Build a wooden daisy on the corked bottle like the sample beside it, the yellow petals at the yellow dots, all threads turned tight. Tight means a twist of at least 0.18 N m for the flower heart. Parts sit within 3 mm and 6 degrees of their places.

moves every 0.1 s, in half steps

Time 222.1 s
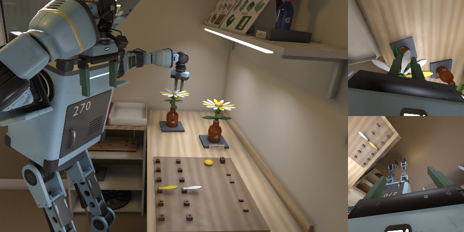C521 R454555429500600500463500407110e418537371 L518620677499600501593501464026e449568642

L500450440500510500500
L499468408500514500500e467508503
L498490385500518500508e464512502
L498506374498520501500e470510501
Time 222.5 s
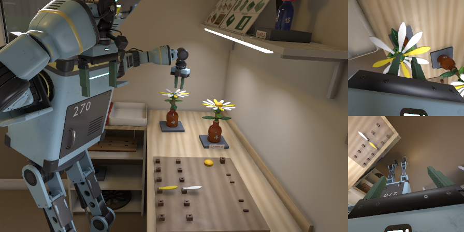C521 R454555429499600500463500407110e418537371 L518613659500600502589501455035e443569643

L499510371498520501500e484508500
L499514371498520501500
L499514371497520499500
L499518371497520499500
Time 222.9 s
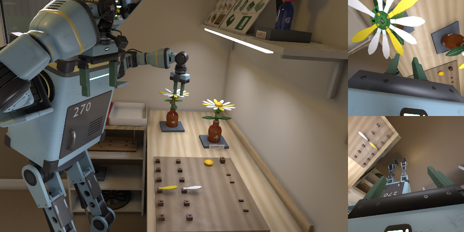C521 R454555429500600500463500407110e418538371 L517615631500600502582501443034e441570643

L497522372498522501500e527502498
L498524374498522501500
L500524373498520501500
L498528374498520501500
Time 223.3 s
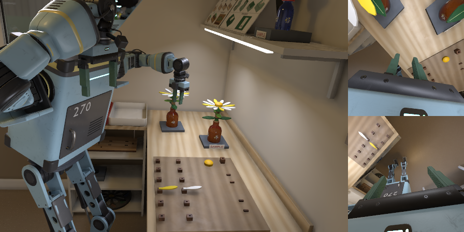C521 R454555429500600500463500407110e418538371 L516620604500600502572501431034e449569642

L498530374497520499500
L500532377497520499500
L500532377498520501500
L498534378498520501500
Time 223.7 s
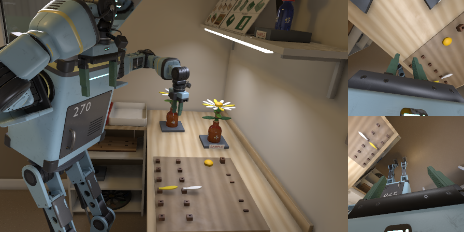C521 R454555429500600500463500407110e418538371 L515627578500600501561501421034e467566637

L500536377498522501500
L498538378498522501500e609492434
L499538380497520499500e605494422
L500538382499520498500
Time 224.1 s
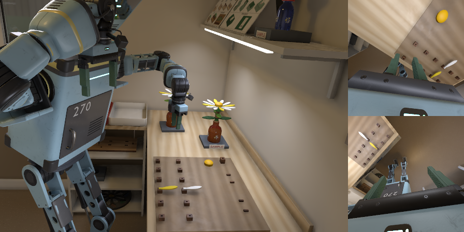C521 R454555429500600500463500407110e418537371 L515635551500600501548501412034e490565623

L497544381498520501500
L499544380497520499500
L500544382499520498500
L501546383499520498500e563522382
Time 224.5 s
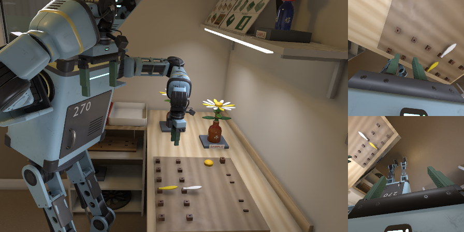C521 R454555429500600500463500407110e418537371 L514644525500600501534501406034e508570600

L500548382498520501500e552524379
L500550382498520501500e539530380
L499550384499520498500e525536381
L500548389499520498500e515534387
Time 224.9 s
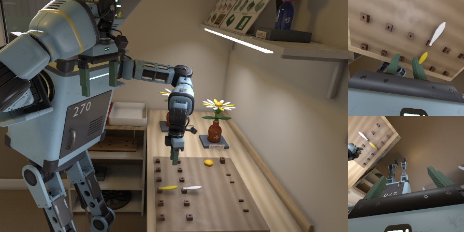C521 R454555429500600500463500407110e418537371 L513655500500600501520501402034e517576573

L498548397499518498500e506534395
L499550427500512500500e498534422
L501546455498508501500e495530452
L502534483e495520480
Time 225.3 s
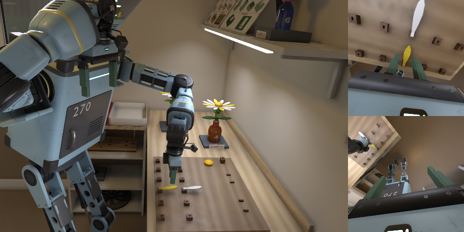C521 R454555429500600500463500407110e418538371 L512665483499600500510501401034e516583556

L502518496499502498500
hold
hold
L500500500
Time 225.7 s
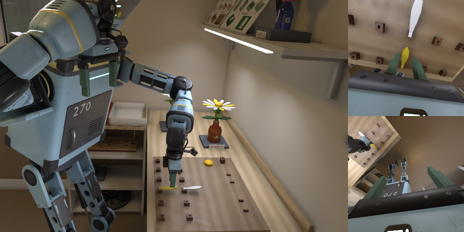C521 R454555429500600500463500407110e418537371 L513668483500600500509500400034e516584555

hold
hold
L499510503
L499522503500498500500
L499534503
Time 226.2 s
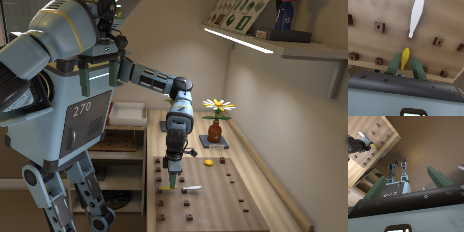C521 R454555429500600500463500407110e418537371 L512670483500600500510500400034e516586555

L499536503
L498528501
L500518500
hold
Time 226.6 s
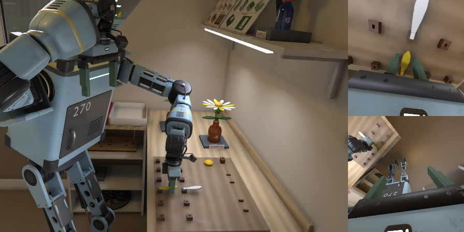C521 R454555429500600500463500407110e418537371 L512676483500600500510500401034e515589554

hold
L500500500500500500475
hold
hold
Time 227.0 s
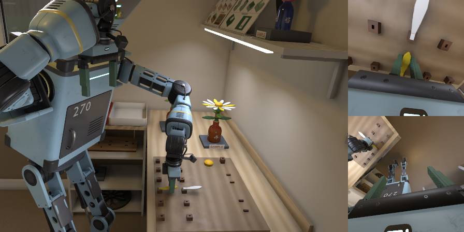C521 R454555429500600500463500407110e418537371 L512676483500600500510500401020e515590554

hold
hold
hold
L500482500
L499462503
